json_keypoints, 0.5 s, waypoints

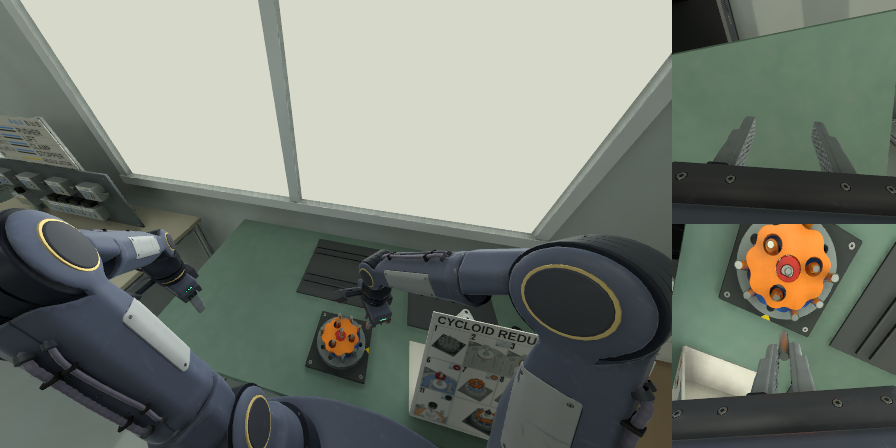R 372 8 151, 1 0 -100, 86 51 1, 11. L 277 500 181, 0 0 -100, 26 97 0, 60. Base. Camera 54 23 761, 73 19 -65, 25 -97 0
{"right": {"points": [371.0, 8.6, 271.2, 359.1, 0.7, 151.0, 385.7, 16.3, 151.3]}, "left": {"points": [277.5, 500.1, 301.4, 287.7, 538.8, 181.5, 267.2, 461.9, 181.4]}, "base": [0.0, 0.0, 0.000]}

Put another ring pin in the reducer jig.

{"right": {"points": [342.5, 22.8, 251.4, 334.9, 17.8, 131.3, 352.1, 27.9, 131.5]}, "left": {"points": [277.8, 500.1, 301.3, 288.0, 538.7, 181.4, 267.5, 461.9, 181.3]}, "base": [0.1, 0.1, 0.001]}
